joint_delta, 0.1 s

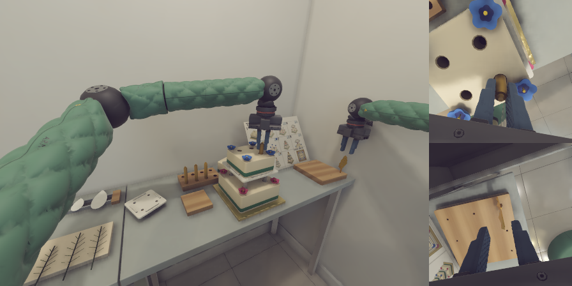R joints 114 49 -117 61 -73 90 -106, 934 -599 154, 0 0 -100, -91 -42 0, 30. L joints 111 14 -92 89 110 -94 65, 740 -136 239, 0 0 -100, -19 -98 0, 15. Torso joints 467. Base. Head 4 20. Camera 157 2 466, 93 7 -35, 8 -100 0

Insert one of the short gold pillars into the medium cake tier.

R500500500499500500500500 L498500499500499501500495 B500500500
